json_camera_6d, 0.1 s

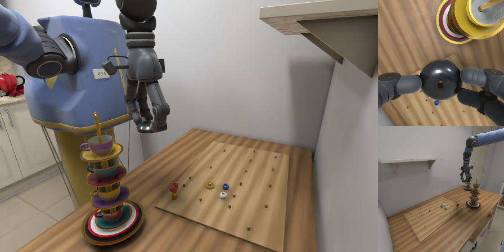R -96 0 495, 3 94 35, -56 -27 78, 47, tips 0 -36 159, 15 33 160, -15 33 160. Base. Camera 475, -1 -94 -35
{"arm": {"position": [-0.096, 0.000, 0.495], "rotation": [-0.828, 0.215, -0.518, -0.560, -0.273, 0.782], "gripper": 0.047, "thumb": [0.000, -0.036, 0.159], "index": [0.015, 0.033, 0.160], "middle": [-0.015, 0.033, 0.160]}, "base": [0.000, 0.000, 0.000]}

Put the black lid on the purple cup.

{"arm": {"position": [-0.133, -0.036, 0.479], "rotation": [-0.829, 0.206, -0.520, -0.560, -0.281, 0.780], "gripper": 0.032, "thumb": [0.000, -0.028, 0.156], "index": [0.015, 0.027, 0.158], "middle": [-0.015, 0.027, 0.158]}, "base": [0.000, 0.000, 0.000]}
